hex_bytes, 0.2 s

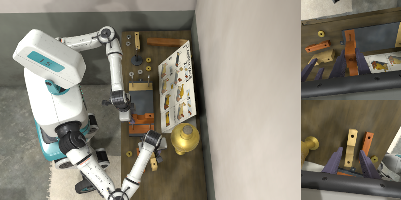R 37 1660 455, 0 100 0, -98 0 -21, 50. L -65 1582 617, 20 98 1, -4 -1 100, 26. Base. Camera 1769, 2 91 41, 100 -2 0

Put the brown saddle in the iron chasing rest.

8008008008008008009B27F180F81D800800800FFF800800800
